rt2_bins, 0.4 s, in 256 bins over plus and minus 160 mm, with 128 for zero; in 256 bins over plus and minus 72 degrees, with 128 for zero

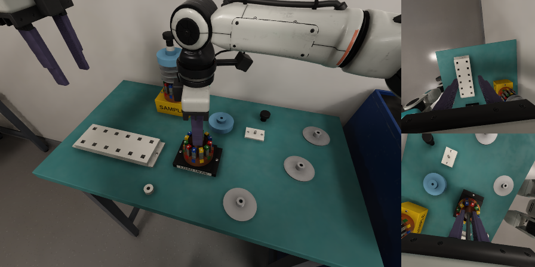R 454 38 103, 0 0 -100, -100 -5 0, 21. L 524 340 228, 0 0 -100, 98 -19 0, 60. Base. Head 5 49. Camera 148 6 462, 66 5 -75, 8 -100 0

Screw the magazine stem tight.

0 128 128 128 128 128 128 187 128 128 128 128 128 128 136 128 128 128 128 128
